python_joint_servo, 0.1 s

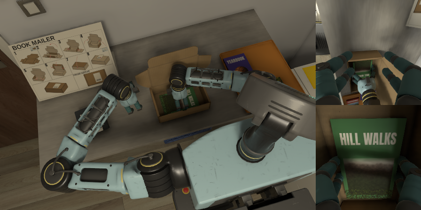R joints 56 -2 -77 65 53 -87 -116, 458 62 900, 0 0 -100, -100 0 0, 103, tips 19 -59 132, 19 60 132, -19 61 132, -19 -59 132. L joints 49 76 -49 128 78 -81 -129, 430 262 1078, 26 -14 -96, 97 7 25, 58, tips 19 37 131, 19 -37 131, -19 -36 131, -19 37 131. Torso joints 813. Base. Camera -66 210 1977, 44 -4 -90, -26 -96 -9
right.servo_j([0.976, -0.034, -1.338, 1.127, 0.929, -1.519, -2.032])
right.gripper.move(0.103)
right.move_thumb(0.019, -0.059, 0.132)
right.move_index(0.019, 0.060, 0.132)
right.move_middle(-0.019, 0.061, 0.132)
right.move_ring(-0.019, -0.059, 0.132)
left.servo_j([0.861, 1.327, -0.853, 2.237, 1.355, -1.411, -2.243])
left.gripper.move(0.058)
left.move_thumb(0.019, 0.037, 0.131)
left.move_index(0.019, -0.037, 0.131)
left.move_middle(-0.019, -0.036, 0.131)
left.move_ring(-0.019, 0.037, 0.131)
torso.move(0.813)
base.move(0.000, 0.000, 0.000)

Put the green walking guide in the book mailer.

right.servo_j([0.975, -0.032, -1.337, 1.126, 0.930, -1.518, -2.034])
right.gripper.move(0.100)
right.move_thumb(0.019, -0.061, 0.132)
right.move_index(0.019, 0.061, 0.132)
right.move_ring(-0.019, -0.061, 0.132)
left.servo_j([0.862, 1.326, -0.853, 2.235, 1.355, -1.411, -2.243])
left.move_index(0.019, -0.037, 0.130)
left.move_middle(-0.019, -0.037, 0.131)
